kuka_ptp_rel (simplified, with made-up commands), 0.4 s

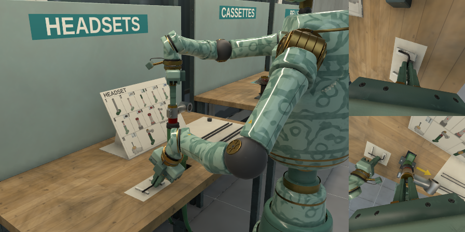R joints 86 -4 -76 71 120 -124 -89, 472 71 1058, 0 2 -100, 42 -91 -1, 8. L joints 24 49 -48 106 47 -65 142, 463 256 819, 49 -13 -86, -83 23 -51, 4. Torso joints 380. Base. Camera 55 1083 1349, 36 -88 -30, -93 -37 -1

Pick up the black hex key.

R: PTP_REL {A1 5.64, A2 1.11, A3 -8.22, A4 0.62, A5 3.13, A6 9.09, A7 44.15}
R: GRIP(0.0)
L: PTP_REL {A1 -0.03, A2 0.01, A3 0.01, A4 0.14, A5 -0.06, A6 -0.13, A7 0.13}
L: GRIP(0.3)
